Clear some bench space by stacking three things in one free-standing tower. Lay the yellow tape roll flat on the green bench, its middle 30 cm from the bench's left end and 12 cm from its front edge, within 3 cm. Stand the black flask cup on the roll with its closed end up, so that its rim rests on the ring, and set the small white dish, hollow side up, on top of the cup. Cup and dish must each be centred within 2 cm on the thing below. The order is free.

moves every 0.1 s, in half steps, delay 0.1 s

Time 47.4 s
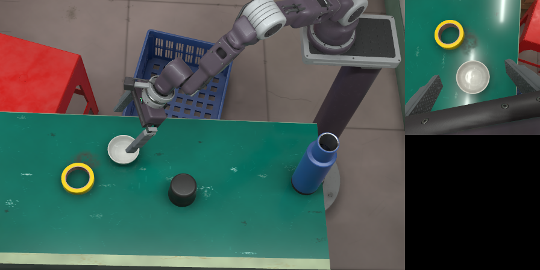C563 R479889437450585482466500594110e557789459

R398542420487482528500
R405542423489482527500
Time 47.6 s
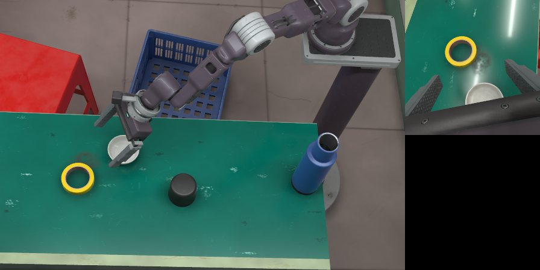C563 R471892431445580477461500592110e555795457

R424540438490486522500
R450534460492492517500
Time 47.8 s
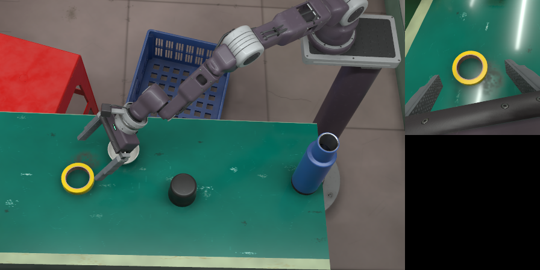C563 R462897423440575471456500590110e551807457

R474522481
R488510493
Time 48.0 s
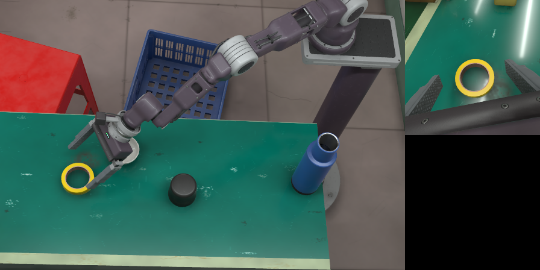C563 R458900420438572468454500589110e549816457

hold
hold
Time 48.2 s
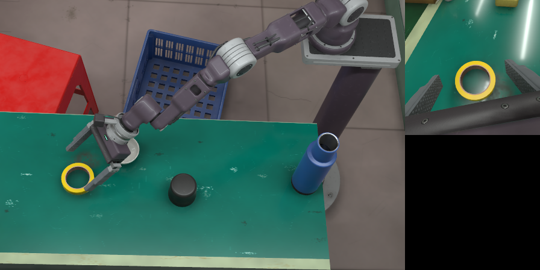C563 R457901419437571468454500589110e549819457

R497502500
R495518496
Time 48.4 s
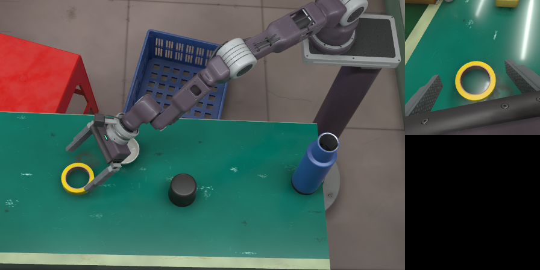C563 R457901419437571468454500589110e549819457

R492536494
R491548492
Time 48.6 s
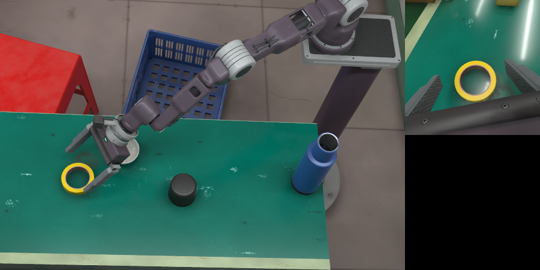C563 R456903419437571468454500589110e549821457

R488550493
R489542491
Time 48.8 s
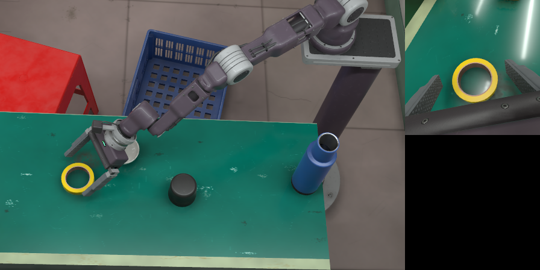C563 R455908418437571468454500589110e548827458

R491530495
R496516499
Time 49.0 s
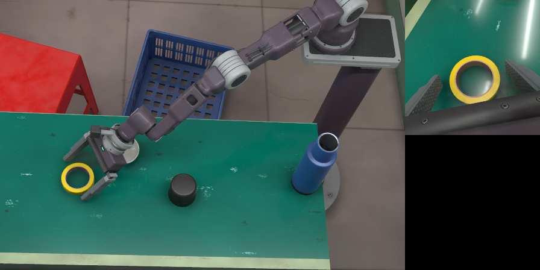C563 R454912417437571468454500589110e548835459

hold
hold
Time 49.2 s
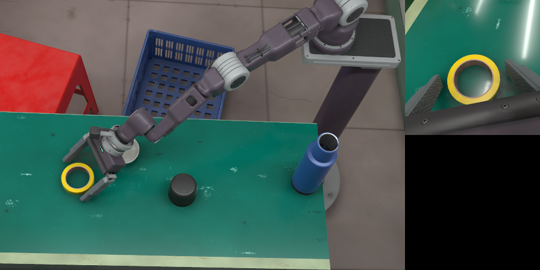C563 R454914418437571468454500589110e548838460

R500500500499500502460
R500500500499500502460
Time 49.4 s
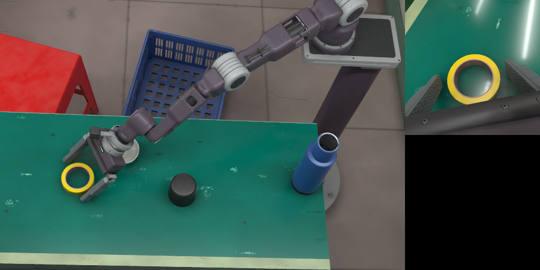C563 R454914418437571468454500589110e548838460

R498500499500498500460
hold
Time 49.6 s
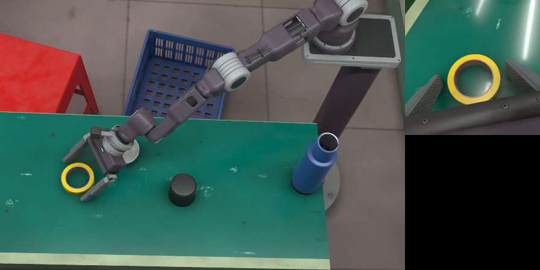C563 R454914417437570467454500589110e548838460

R500500500500500500460
R500500500500500500460
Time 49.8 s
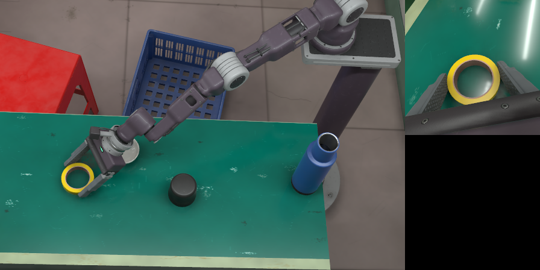C563 R454914417437571467453500589084e548839460

R501496498500500500490
R503478500500500500490
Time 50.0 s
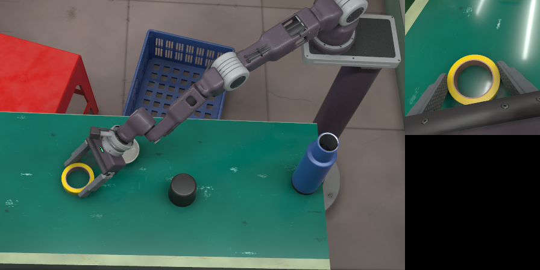C563 R454914417437571467453500588084e548838460

R507456501500500500490
R513450503
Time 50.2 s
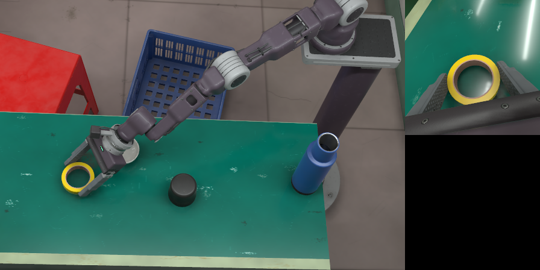C563 R454911417437571467453500588084e548836460

R517458504
R513476503
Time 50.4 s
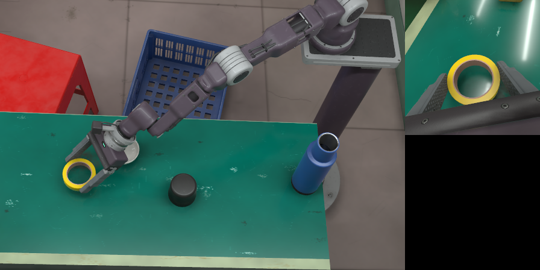C563 R456905418437570467453500588084e549825457

hold
hold
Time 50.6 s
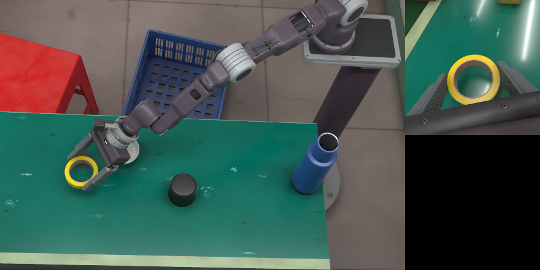C563 R457904418437571467453500588084e549823457

hold
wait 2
R521494506500492500500
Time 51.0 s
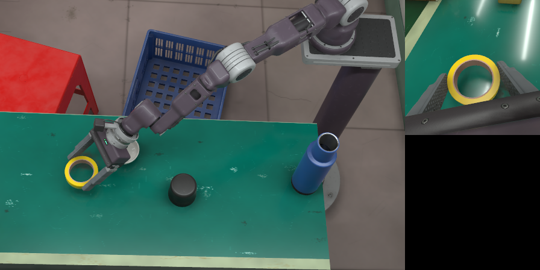C563 R457904418437571467453500588084e549823457

R545488518500484500500
R577482532500472500500
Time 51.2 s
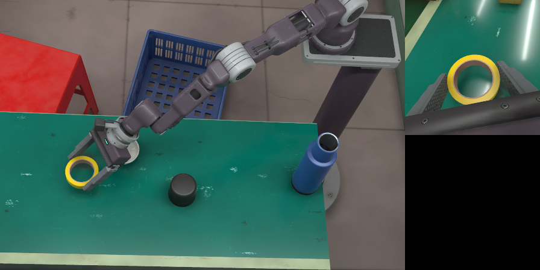C563 R458903418438571466452500588084e549821457

R601478541501462498500e494396542
R620476543500456497500e492402555
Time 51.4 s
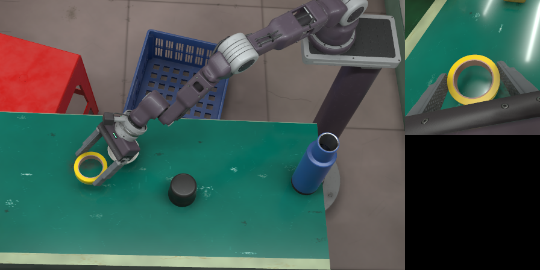C563 R465902422440570461444499583084e549811458

R628480542500452497500e491416562
R632484537500450497500e491434562
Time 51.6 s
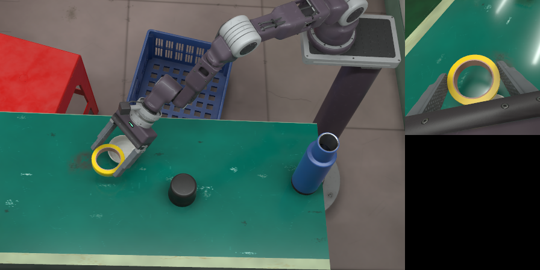C563 R480898427449570450430499571084e549797465

R637490534500450497500e493450556
R638500527500450497500e492468545
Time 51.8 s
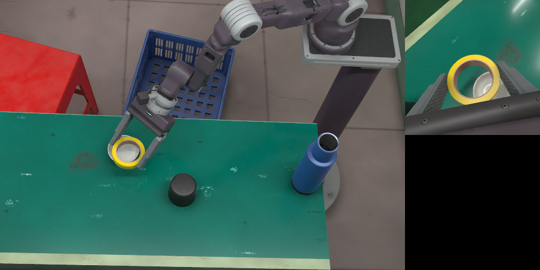C563 R494897431458570443419498558084e548791470

R640508521500450497500e492484535
R641518516500450497500e490498522
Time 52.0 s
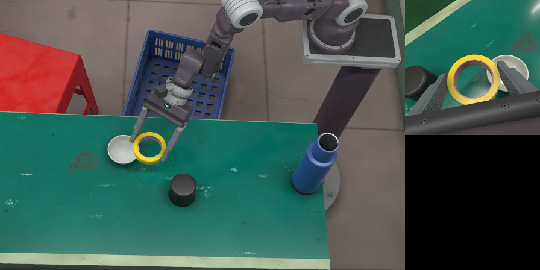C563 R508897434468571437410498544084e548789474

R640524511500450497500e491510511
R637534508500452497500e487526500
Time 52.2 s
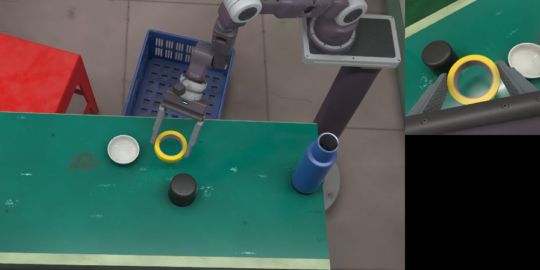C563 R519898435477571433405498532084e548789474

R630542505500454497500e488540490
R596554503500468497500
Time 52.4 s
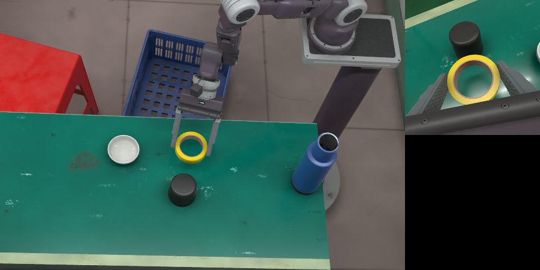C563 R536902436491571430401499512084e546794473

R558560501500480497500
R527550501
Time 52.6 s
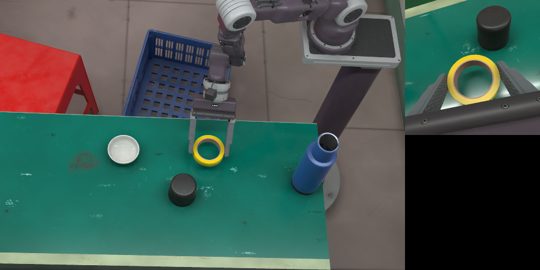C563 R545908436498571429400499502084e544800472

R509532502
R500516500
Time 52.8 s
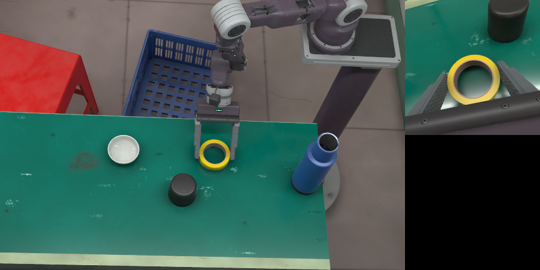C563 R547913437501570429400500499084e543804472

R500506500
hold
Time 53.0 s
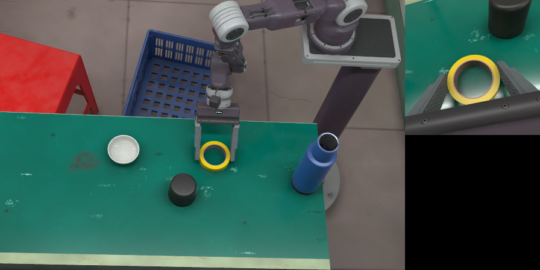C563 R546914437500570429400500499084e543805472

hold
R500502500500500500526
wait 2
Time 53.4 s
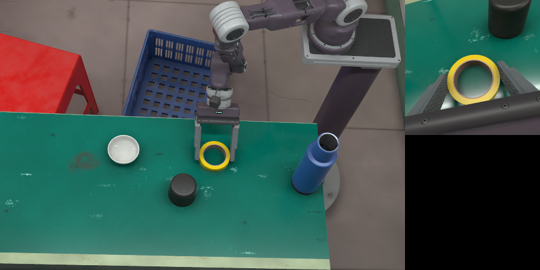C563 R546914437500571429400500499084e543805471

hold
hold
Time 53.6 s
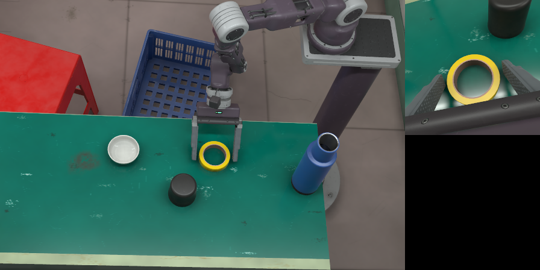C563 R546914437500571429400500499109e543805471

hold
R500486503
R500464510
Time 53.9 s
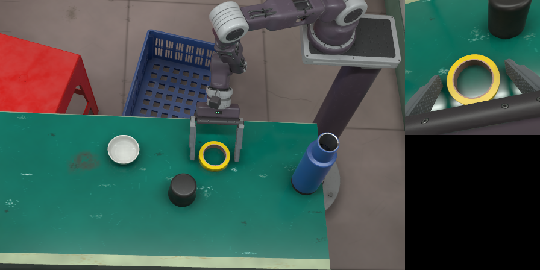C563 R546914437500571429400500499110e543805471

R490442502506502499500
R471426482517510498500
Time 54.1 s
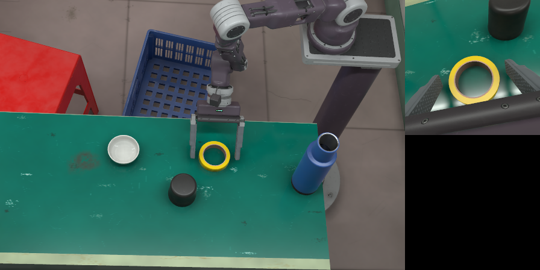C563 R546911437500571429400500499110e544802472

R452426451528516497500
R438438427537520496500
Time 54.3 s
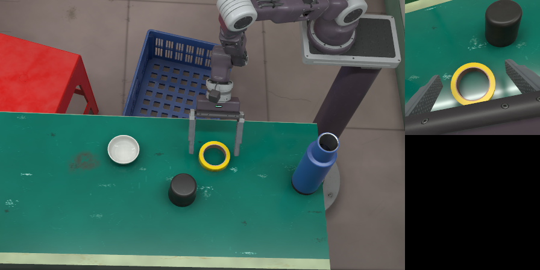C563 R544903436499574433400500502110e548791471

R442452425535520498500
R459468446524516499500
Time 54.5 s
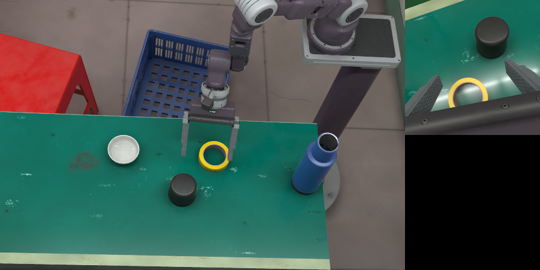C563 R536896427495584446401501511110e559778466

R472480465516512500500
R479486472513508497500
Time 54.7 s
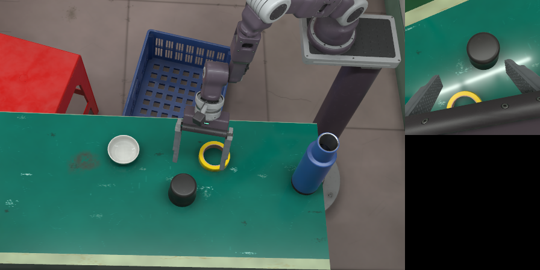C563 R533893422493588453401501516110e561776466

R483490473513506497500
R480490474514506499500
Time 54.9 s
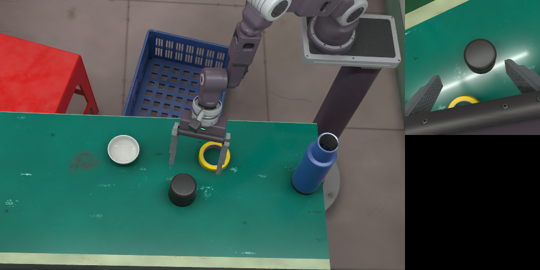C563 R531891419493590458402501519110e558776470

R474490471513508500500
R467494471510510500500
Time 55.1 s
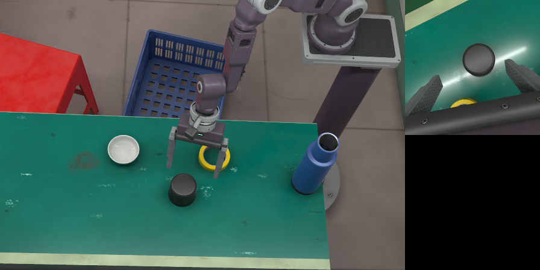C563 R529891417492593463402500521110e551781478

R484504479
R495504491501502498500
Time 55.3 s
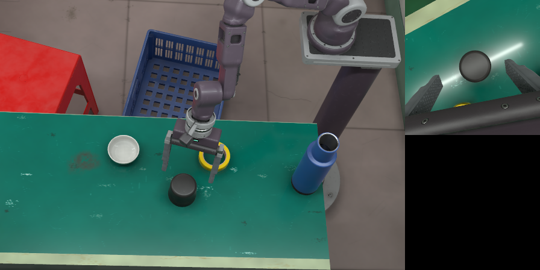C563 R526890414491594467403500524110e549784478

hold
hold
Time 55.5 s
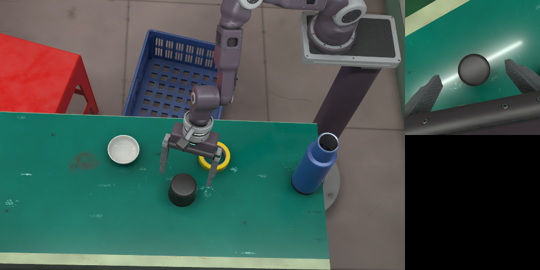C563 R526891413492594467403500525110e548785478

R500526497
R499552494
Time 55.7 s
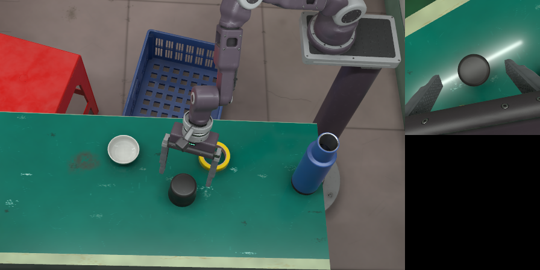C563 R525891413492594467403500525110e548785478

R499568492
R498572490e501542454
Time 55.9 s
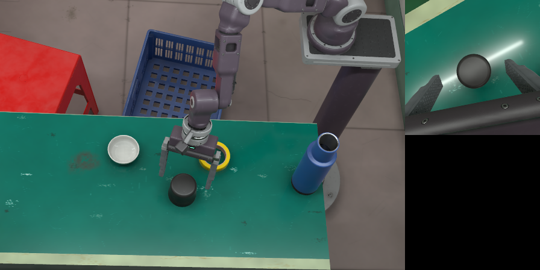C563 R525898412492594467403500525110e548790473

R496562492e503538458
R498544493e506526467
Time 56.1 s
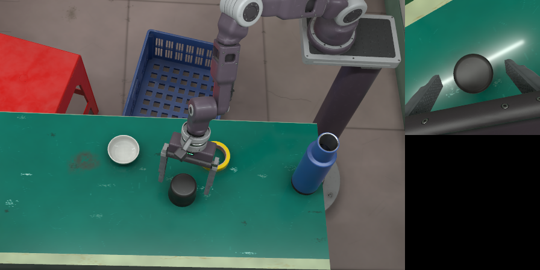C563 R525903411492594467403500525110e548792471

R498522496e506512479
hold
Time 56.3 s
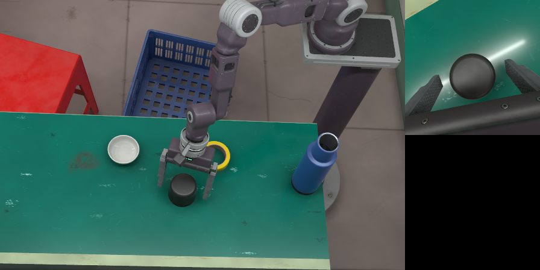C563 R525908411492594467403500525110e548795467

hold
R500498500500500500460
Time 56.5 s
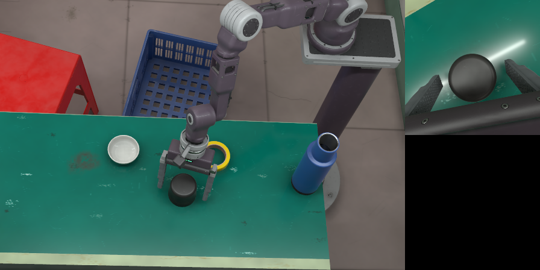C563 R525910411492594467403500525110e549796466

R500500500500500500460
R500500500500500500460
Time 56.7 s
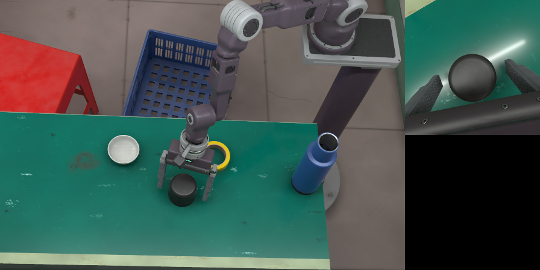C563 R525909411492594467403500525110e549796466

hold
R500500500500500500460
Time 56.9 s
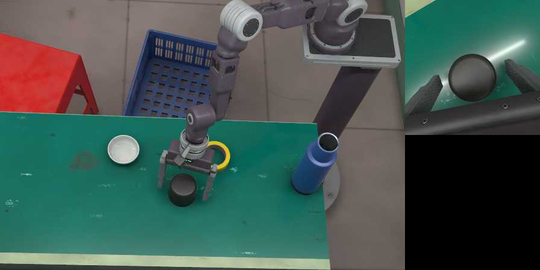C563 R525909411492594467403500525102e549796466

R500500500500500500460
R500500500500500500490
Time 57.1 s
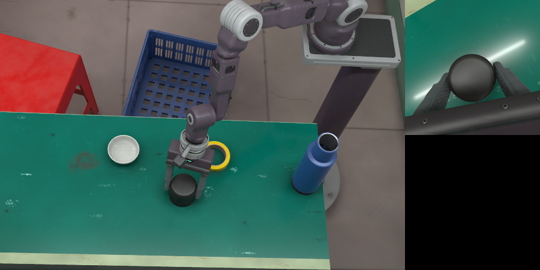C563 R525909411492594467403500525072e549796466

R500500500500500500490
R500496500500500500490
R500478503
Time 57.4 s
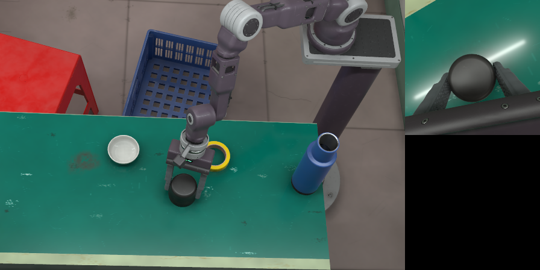C563 R525909411492594467403500525071e549796466

R503458505
R508452512
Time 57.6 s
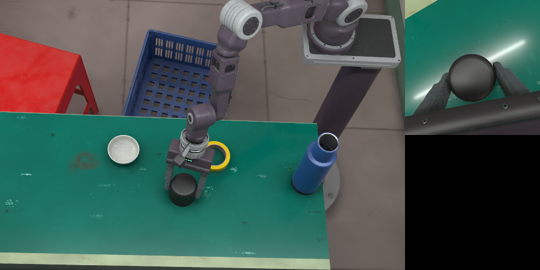C563 R525906411492594467403500525071e548793469

R511458514
R508476509
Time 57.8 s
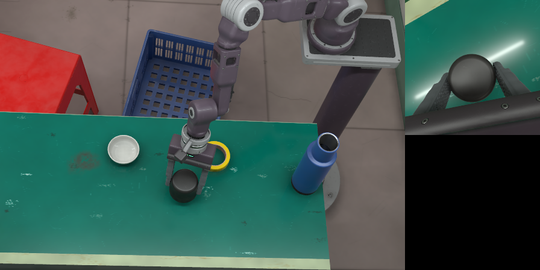C563 R526901412491594466403500525071e549789471

hold
hold
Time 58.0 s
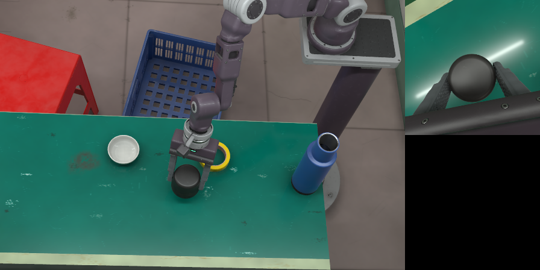C563 R527899413492594467403500525071e549788472

hold
hold
